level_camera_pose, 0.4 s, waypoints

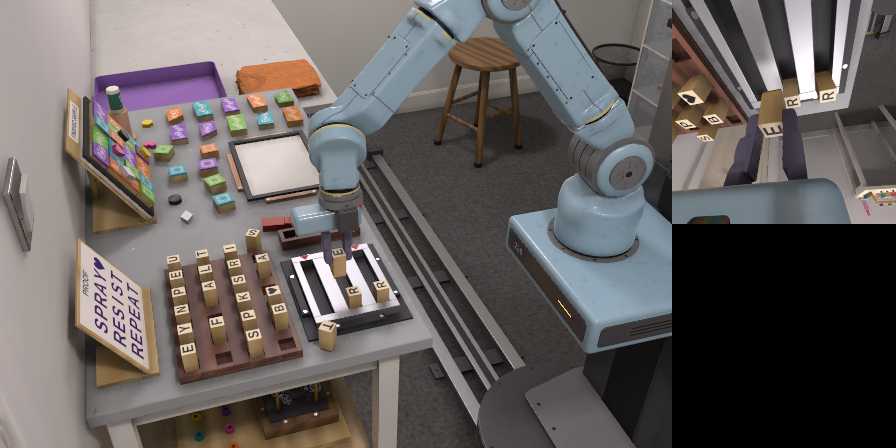R -8 703 904, 3 99 -14, 96 1 27, 20. Base. Camera 794, -2 58 81, 100 3 0
R498676476503599486596501527020 B500500500

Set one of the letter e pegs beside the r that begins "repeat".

R513678480504599487596500527000
